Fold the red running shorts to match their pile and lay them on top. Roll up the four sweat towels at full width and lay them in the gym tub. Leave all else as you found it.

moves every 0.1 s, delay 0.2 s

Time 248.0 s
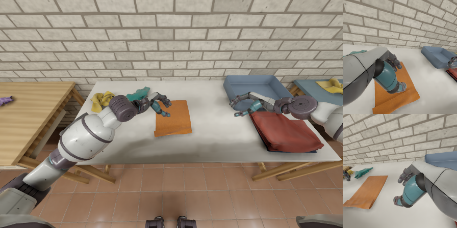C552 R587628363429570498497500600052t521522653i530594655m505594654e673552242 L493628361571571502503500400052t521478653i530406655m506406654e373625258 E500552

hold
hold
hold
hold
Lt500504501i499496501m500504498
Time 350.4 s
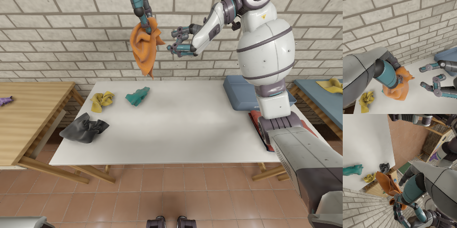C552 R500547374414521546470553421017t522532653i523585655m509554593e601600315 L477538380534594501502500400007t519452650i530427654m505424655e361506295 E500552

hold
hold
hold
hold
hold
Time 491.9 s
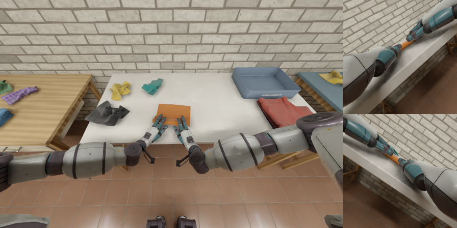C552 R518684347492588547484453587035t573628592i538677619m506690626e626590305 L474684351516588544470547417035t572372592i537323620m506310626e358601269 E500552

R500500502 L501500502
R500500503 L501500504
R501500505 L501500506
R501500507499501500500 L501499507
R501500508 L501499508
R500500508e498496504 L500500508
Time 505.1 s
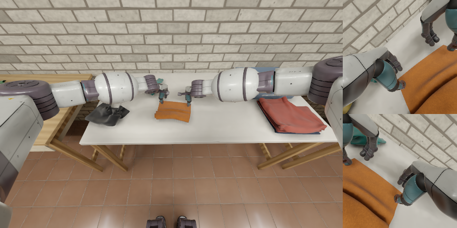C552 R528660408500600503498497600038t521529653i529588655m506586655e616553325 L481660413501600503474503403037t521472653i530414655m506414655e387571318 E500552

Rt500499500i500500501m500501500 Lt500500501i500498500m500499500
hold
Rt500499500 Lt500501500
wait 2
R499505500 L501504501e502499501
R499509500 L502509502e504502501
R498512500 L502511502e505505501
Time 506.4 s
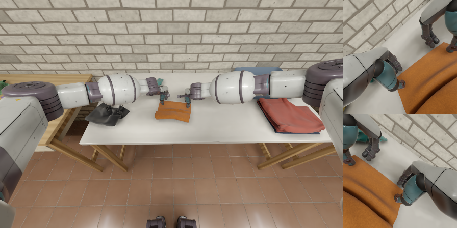C552 R527665408500600503498497600034t521531653i529585655m506585654e615556325 L482665414501600503474503403035t521470653i530415654m506414654e389573319 E500552

L500502500
Lt501499500
hold
R501502500 L500503500
R501503500t501498500
Rt501498501
Rt501500500i500497499m500499500 Lt501498500m500501501
R500503501t501499500m500501500 Lt501499500m500500501
Rt501510498i500491498m500497499 Lt501492498i500504499m500502499
Rt502521495i500486496m500493498 Lt501498500i500500501m500502500
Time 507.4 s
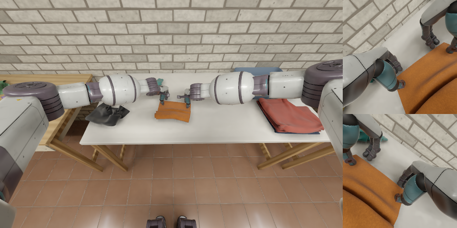C552 R527665408500600503498497600032t521532653i529584655m506585654e614557326 L482665415501600503474503403034t521469653i530415654m506415654e390574320 E500552

R501503501t504530491i500481494m500490497 Lt500498501i500502501m500503500
Rt503521493m500492498 Lt501492498i500505499m500503499
R501502501t501508498i500494499 Lt500501501i500502500m500501500
Rt500502500i500497500m500500501 Lt500501500
R500502500t500498501i500499501m500501502 L500502501t500505502m500500501
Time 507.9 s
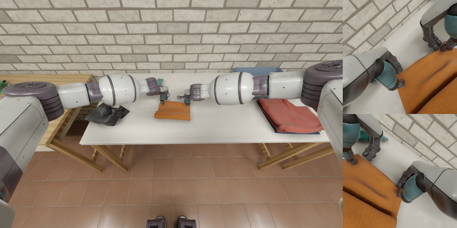C552 R527666408500600503498497600003t523550649i530570651m506576651e614557326 L482665414501600503474503403026t521465653i530418655m506418654e389574320 E500552

R500503500t499497502 Lt500504501
R500504500t499495502i500500501m500501501 L500504500t500504501
Rt499495502i500501501 Lt500505501
Rt499494502m500500501 Lt500500501i500503500m500502500
R501504500t500493502i500502501m500501501 Lt500497499i500504499m500502499
Rt499491502i500505501m500501501 Lt501488496i500509497m500505498
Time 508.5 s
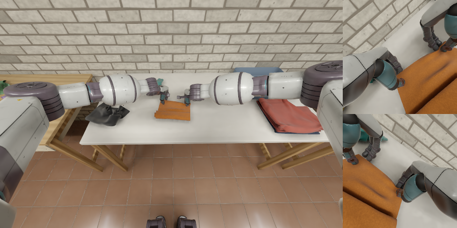C552 R527666408500600504498496600005t522548650i530571653m506576653e614557326 L482665415502600503475503403025t521464653i530418655m506418655e390574320 E500552

Rt499490502i500506501m500502500 Lt502479494i500514496m500507498
Ri500505500m500502500 Lt502483495i500510497
Rt499490503i500504500 L500501501
R501504499t500490503i500502500 L500501500t500497500i500503500
Rt500489503 L500502500t500501501i500500501m500499501
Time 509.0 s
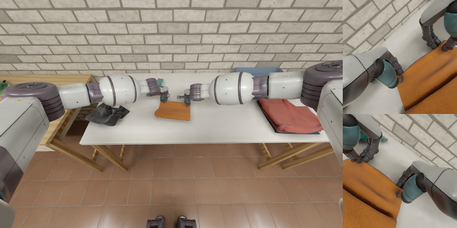C552 R527666408500600504498496600013t522544651i530577654m506578654e614557326 L482666415502600503475503403001t523449649i530429652m506426653e390574320 E500552

R501504499t500490502i500499500 L500503501t499503502i500500501
Rt500490502 Lt499504502i500499501m500500501
L500504500t499505502
hold
Rt500498501i500499500m500499500
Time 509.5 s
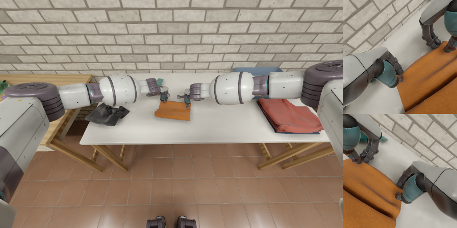C552 R527665408500600503498497600021t521537653i530578654m506579654e614557326 L482666415502600503475504403003t522450651i530428654m506426654e390574320 E500552

R500504499t500501500i500501500m500501500 Lt499506502i500499501
Rt501513497i500493498m500496499 Lt499507502i500498501m500499501
Rt503524492i500485495m500492497 Lt499508502
Rt504531488i500481493m500489496 Lt499505502i500502500m500501501
Ri500486495 L499504500t500503501i500503499m500501499
R500502501i499486495 Lt501494498i500508497m500504498
R500503501t502521491m500495498 Lt501485495i500513495m500506497
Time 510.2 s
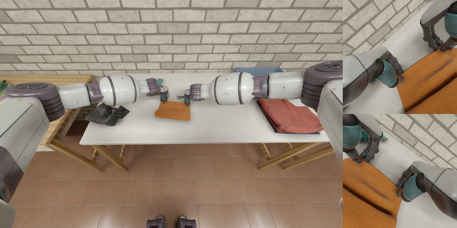C552 R527666408500600503498497600000t523550650i530571652m506571652e614557326 L482666415502600503475504403005t522452652i530427655m506426655e390574320 E500552

Rt502522491i499485494m501494498 Lt501485495m500506498
Ri500484494 Lt501485495i499512496
R501504500 Lt501487495i499511496
Rt502520492i499484495 L500504500t501490497i499510497
Rt502518493i499486495m500495499 Lt500492497i500508497m500501500
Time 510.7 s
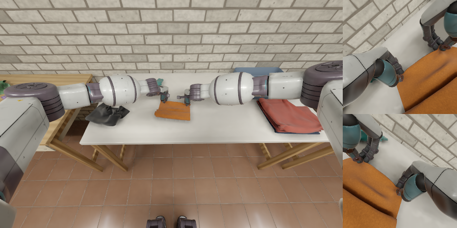C552 R527666408500600504498496600000t522551650i530571653m507570652e614557326 L482666415502600503475503403000t523449651i530430654m506431652e390574320 E500552

R500505500t502517493 L500505500t500495498i500507498m500500501
Rt502520491i499484494m500494498 Lt500492497i500508497m500501500
Rt503524490i499482493m500493497 Lt502483493i499515494m500504498
Lt503475489i499519492m501507497
R501504500i499482493 L500504500i499519492
Rt503525489i498481493m500493497
Rm500492497 Lt503475489i499520492
Lm500506497
R501505500t504526489i499481492
Ri500480492
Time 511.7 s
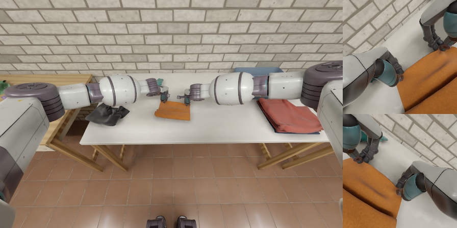C552 R527666408500600504498496600000t522551651i530570654m506568653e614558326 L482666415502600503475504403000t523448651i530430654m506433653e390574320 E500552

R501504500 Lt503475489i499521491
R501502500m501492497 L500501500
R501498500t503527488 L500496499
R500492499 L499490498500500501500m500506497
R500487498500499500500m500492496 L499484496m500506497
R499484495501499500500 L499482494t502475488
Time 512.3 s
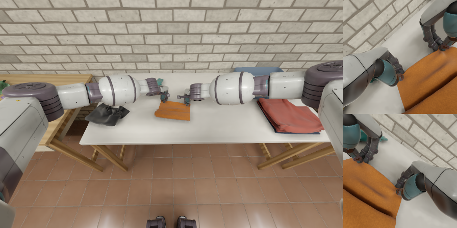C552 R527665407500600503498497600000t522551651i532569654m506568653e615557325 L482665414501600503475503403000t523447651i532431654m506433652e389574319 E500552

R499484493e505490498 L499484492501500500500
R499486492501500500500e505491498 L499485490
R499487492502500500500m501492496e506493497 L499486490502500500500
R499488489502500500500 L499487489502500499500
R499489488503500500500 L499488487502500499500e488495494
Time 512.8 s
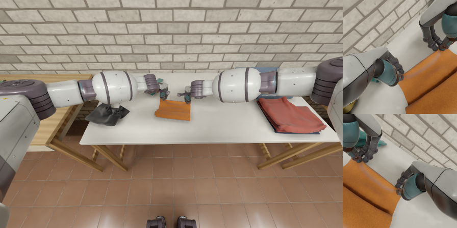C552 R527657405500600506498494600000t522551651i532568654m506568653e618553324 L482655410501600505475505403000t523447651i532431654m506434652e385570318 E500552

R499489487504500500500 L499488485503500499500e487496492
R499491487504500500500 L498490486504500499500e487499491
R498495491 L499494491503500499500
hold
hold
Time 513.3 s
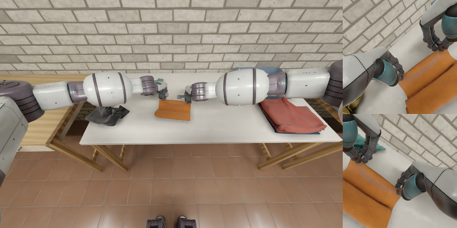C552 R526650399500599512497488599000t522552651i532569654m506568653e623551321 L481648404503599512475512404000t523447651i532431654m506434652e378569314 E500552

hold
hold
hold
R499495493503500500500 L498494492502500499500
R499490486505500500500 L497489484504500498500
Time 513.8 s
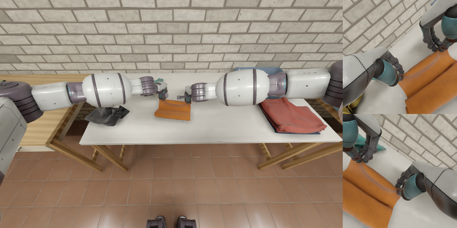C552 R526651398500599512497488599000t522552651i532569654m506568653e623551321 L481649403503599512475512404000t523447651i532431654m506434652e378569313 E500552

R498491482506501500500 L497490480506501498500
R498495482506500500500e506504495 L498494480506501499500
R498499482506500500500e505504495 L498498481505500498500e488506487
R499499484506500500500 L498499482505500498500e488506487
R498499484506500500500 L498499481506500498500e489508486
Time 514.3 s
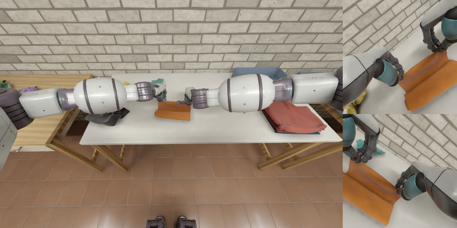C552 R526647391500598522498478598000t522552651i533569654m506568653e626553318 L481644395505598521475521406000t523447651i532430654m506434652e372571308 E500552

R498502482506500500500 L497502480506500498500e489511485
R498502482506500500500 L498502480506500498500t502475489e490511485
R498505482506500500500 L498505480505500499500
R498507484506500500500 L498508482506500499500
R499508485506500500500 L498509482506500498500m501506497
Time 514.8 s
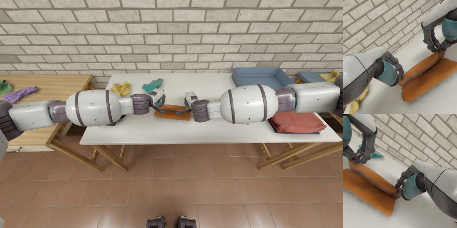C552 R525647382499594534498466594000t522552651i533569654m506568653e629558315 L480645385509594532476533409000t523447651i532430654m506434652e365577298 E500552

R499510485506500499500e499514498 L497510483506500498500i497522491
R498510485507500500500e497514499 L498511484507500498500
R498512486507500500500 L498514485507500498500t503475488m500507497
R499512488507500500500 L498514486507500498500e496515486
R500514489507500500500 L498516488507500498500e498515486
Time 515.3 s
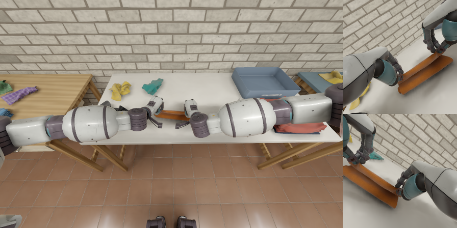C552 R524651374499590544498456590000t522552651i533569654m506568653e629564313 L479649376511590542477544413000t521447651i529430655m506434652e362583291 E500552

R500515491508500500500 L499517489507500498500t504474488i500522490e499518485
R499516492508500500500 L499518491507500498500e500518486
R499517491506500500500 L499519494506500498500e502517489
R499515492504500500500 L499517498504500498500e503513493
R500512494 L499514500
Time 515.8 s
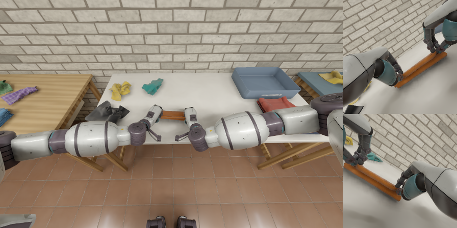C552 R524658370499583556498444583000t522552651i533569654m506568653e627574312 L478658371514584553478555419000t520447651i527430655m505434652e361592283 E500552

R500509496 L500510500
R500507497 L500506501
L500505500
hold
hold
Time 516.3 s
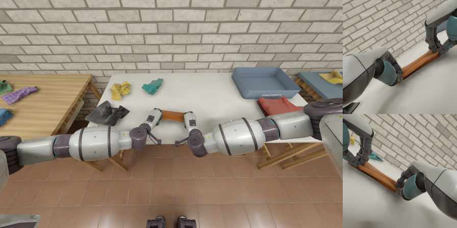C552 R524663367499582558498442582000t522552651i533569654m506568653e626579311 L478663371515582555479557421000t520447651i527430655m505434652e362597281 E500552

hold
R501500501t503524490i497483493m500493497 L500499502t505477490i502520492m501505498
R500499502t502512496i497491497m500497499 Lt503489496i502512496m501502500
R500498501t500495501i498502500m500505501 L500498501t501506501i502500499m501494502
R500499499t500493502i498502500m500503501 L500499499t500507502i501499500m500496502
R500499496t501489502i499505500m500507501 L499499496t500511502i501495500m500492502
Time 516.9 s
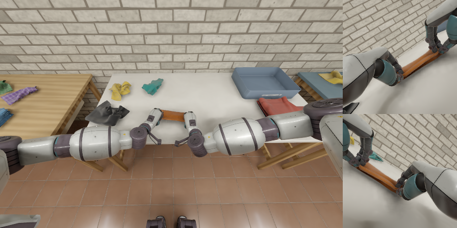C552 R524663367499582558498442582000t521551652i531569654m506568654e626579311 L478663371515582555479557421000t521448651i529431655m506434653e362597281 E500552

R500498492t501492501i499503500m500502500e499499501 L498499492t500507501i500497500m500497500
R500495490t500494500i500505500m500504500 L497495490t500506500i500495500m500495500
R500492490499501500500t500500499i500501500m500501500 L497491490499500501500t500501500i500499500m500499500
R500487493495501500500t500498500i500503500m500504500 L498486493496499502500t500503500i500496500m500497500
R500482498490501499500t500499500m500502500 L500482498491499503500t500501500i500498500e497480512
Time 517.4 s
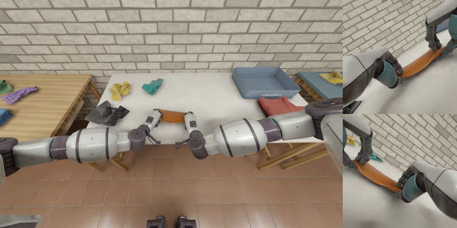C552 R524661364499582558498442582014t521540653i530575654m506575654e627578310 L477661368515582555479557421013t521459653i530426654m506425654e361596279 E500552

R500479505486500499500t500495500i500505500m500505500 L501479505487500504500t500505500i500495500m500495500e499472520
R500479510484500500500t500498500i500502500m500501500 L502479510485500505500t500501500i500499500m500498500e502470525
R500483512484500500500t500496500i500504500m500504500 L504483512485500505500t500504500i500496500m500496500e506473526
R500486513485500500500t500498500i500501500m500502500 L505486513486500504500t500501500i500499500m500499500
R500489513488500500500t500495500i500505500m500505500 L504490512488500504500t500505500i500495500m500496500
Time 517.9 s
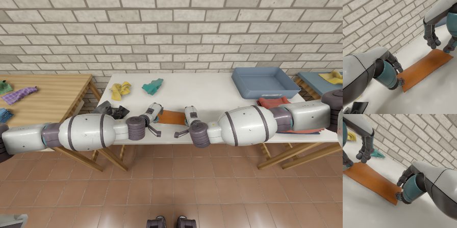C552 R524652365500592539499461592021t521537653i530579654m506579654e630568311 L477652369509592538477539411020t521462653i530422654m506421654e359586286 E500552

R500493510490500501500t500493500i500507500m500507500e500482505 L502493509490500503500t501507500i500493500m500493500
Rt500490500i500510500m500510500 L501495505t501510500i500490500m500490500
R499498502498499500500t500489500i500511500m500511500 L501497502498500500500t500511500i500489500m500489500
R500499500t500489500i500511500m500511500 Lt500511500i500489500m500489500
Rt500492500 Lt500509500i500492500m500492500
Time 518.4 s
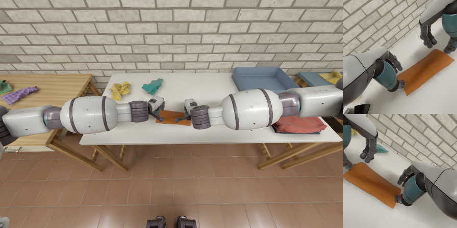C552 R524649368500597522499478597041t521528653i530589654m506589655e630558313 L479648372505597522476523406039t522472653i530412654m506412654e363577296 E500552

hold
hold
R500501503499500500500 L500501503499500501500t500501500i499500500
R500501506498500500500t500499500i500501500 L501501506498500501500i500499500
R501501510496500500500t500496500i500504500m500504500 L502501510496500501500t500504500i500496500m500496500
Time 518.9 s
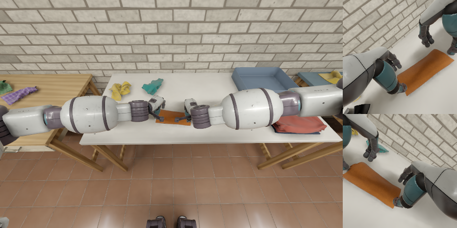C552 R524648369500598522498478598059t521518653i530598654m506598655e631558314 L479648373505597522476522406059t521482653i530402654m506402655e363577296 E500552

R501502512495500500500t500499500i500501500m500501500 L503502513495500501500t500501500i500499500m500499500
R501503513494499500500t500496500i500503500m500504500 L503504514494500501500t500504500i500496500m500496500e510492513
R501505512494499500500t500499500i500501500m500501500 L503506513494500502500t500501500i500499500m500499500e511492514
R501506512493500501500t500495500i500505500m500504500 L502506513493499502500t500505500i500495500m500495500
R501508510493500501500t500499500i500501500m500501500 L502508511493499502500t500501500i500499500m500499500
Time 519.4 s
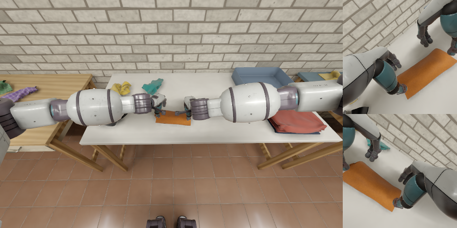C552 R524650374500599513497487599065t521515653i530601654m506601655e629556315 L480650378503599513475513404065t521485653i530399654m506399655e367575301 E500552

R501508509494499500500t500496500i500504500m500504500 L502508509494500502500t500504500i500496500m500496500
R500510507496499500500t500499500i500501500m500501500e494498505 L501511506496500501500t500501500i500499500m500499500
R499512504497500500500t501496500i500504500m500504500e494500505 L500512504497500501500t500505500i500496500m500496500
R500513503497500500500t501494500i500505500m500505500 L499513503497500501500t500506500i500495500m500495500
R501513501i500505500m500505500 L500513502i500495500
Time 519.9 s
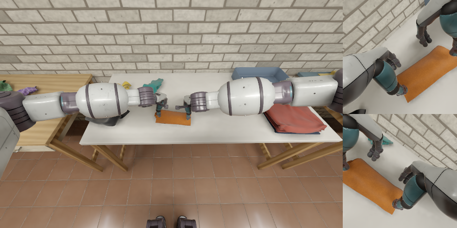C552 R524655379500600502497498600073t521511653i530605654m506605654e626554318 L480655383500600502476502403073t521489653i530395655m505395654e373573307 E500552

R501513501 L501514500
R500514500t500499500 L500514500500500500500
R499513499 L500512500e502503500
R499511499 L500510500
R500507500 L500507500
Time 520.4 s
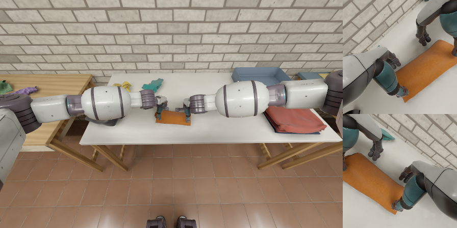C552 R524663379500600500496500600083t522506653i530610654m506610654e625559318 L480663383500600500476500403083t521494653i530390655m505391654e374576308 E500552

R501504500 L500504500
R500501500 L500501500
R500500500
hold
Rt500502500i500497500m500498500 Lt500498500i500502500m500502500
Rt500506500i500494500m500495500 Lt500495500i500505500m500505500
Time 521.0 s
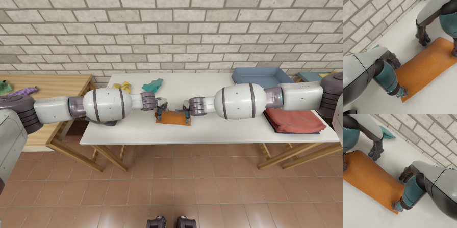C552 R524665379500600501496499600083t522506653i530610654m506610654e624560318 L480665383500600500476500403083t521494653i530390655m505391654e375577308 E500552

Lt500495500i500505500
Rt500501500i500499500m500499500 Lt500495500i500505500m500504500
Rt500504500i500497500m500499500 Li500502500m500501500
Rt500501500i500499500m500499500 Lt500494500i500504500m500502500
Rt500502500i500498500m500499500 Lt500494500i500504500m500503500
Rt500505500i500496500m500497500 Li500504500
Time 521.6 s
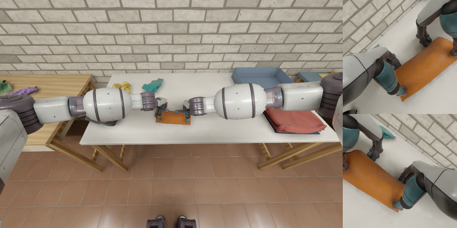C552 R524665379500600501496499600074t522511653i530605654m506606654e624560318 L480665383500600500476500403072t521488653i530396655m505396655e375577308 E500552

Rt500501500i500498500m500498500 Lt500496500i500504500m500503500
Rt500504500i500495500m500495500 Lt500496500i500504500m500504500
Rt500504500i500495500m500495500 Lt500496500i500504500
Ri500496500m500495500 Lt500496500i500504500m500504500
Rt499500500i500499500m500499500 Lt500496500i500504500m500504500
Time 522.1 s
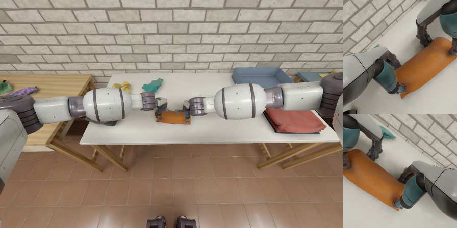C552 R524665379500600501496499600065t522515653i530599654m506601655e624560318 L480665383500600500476500403059t521481653i530403655m506401655e375577308 E500552

Rt500503500i500497500m500499500 Lt500496500i500504500
Rt500506500i500496500m500498500 Lt500496499m500504499
Lt500495499i500504499m500504499
Rt500505500i500496500m500497500
Rt500505499i500496499m500497499 Lt500497500i500503500m500503500
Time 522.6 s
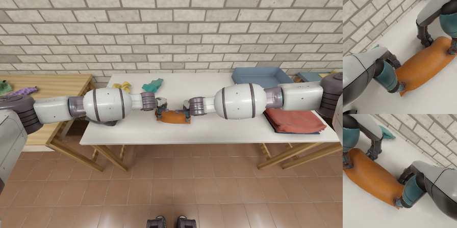C552 R524665379500600501496499600055t522521653i530594654m506597655e624560318 L480665383500600500476500403048t522475653i530408655m506406654e375577308 E500552

Rm500496499 Lt500497500i500502500
Rt500504500i500497500 Li500502500
Rt500503500i500497500m500497500 Lt500497500i500503500m500502500
Lm500502500
Rt500503500i500497500m500497501 Lt500497500m500503500
Rt500503500i500497500m500498500 Lt500497500i500503500m500503500
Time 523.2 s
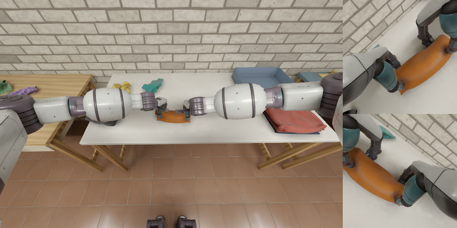C552 R524665379500600501496499600043t522527653i530589654m506592654e624560318 L480665383500600500476500403039t522471653i530413654m506410654e375577308 E500552

Rt500504500i500497500m500498500 Lt500496500
Ri500497500m500497500 Li500503500m500502500
Rt500504499i500497500m500497500 Lt500496500i500503500m500503500
Ri500497500m500497500
Rt500504500i500497500m500497500 Lt500496499i500503499m500503500
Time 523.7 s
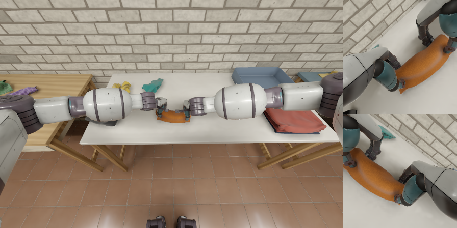C552 R524664379500600501496499600038t522529653i530586654m506589654e624560318 L480665383500600500476500403033t522468653i530415654m506413654e375577308 E500552

Ri500497500 Lt500496499i500503499m500503500
hold
Rt500503499i500496499m500498499 Li500502500
R500499500t500504499m500497499 L500499500
R500496500499500500500 L500496500i500502500m500502500
R500491500e501491501 L500491500i500502500
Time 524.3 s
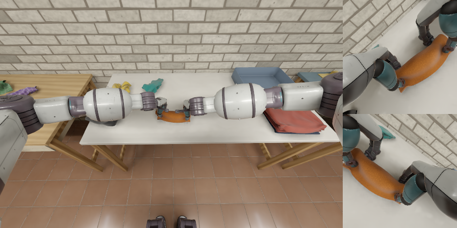C552 R524664379500600501496499600031t522533653i530583654m506586654e624560318 L480665383500600500476500403027t522465652i530418654m506417654e375577308 E500552

R500486501i500499500e502488501 L500486500t500497500i500502500
R500481501e503487500 L500482500500499500500i500502500m500502500
R500477501499499500500i500498500e505486499 L500477501499498500500i500502500
R500475503499497500500e505484498 L500474502499498500500
R501475506500497500500t499502500m500499501e505483498 L501475503500497500500t499499500
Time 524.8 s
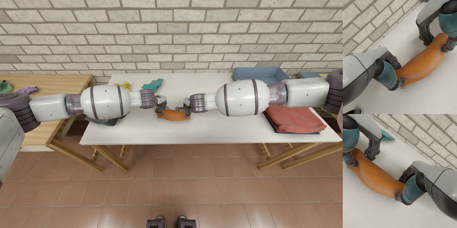C552 R524659379500600500497500600026t522536652i530580654m506583653e625556318 L480659383500600500476500403024t522463653i530420654m506418654e374575308 E500552

R502475509500497500500e504483499 L501475506500497500500
R502476511499497500500i500499500e504484499 L501477507500497500500t499500500
R502477514499497500500t500502500i500498500m500498500e503485499 L501477510500497500500m500501500
R502478516500497500500e501485500 L501477512
R503480517500498500500t500502500i500498500e501486500 L502480512499498500500i501500500
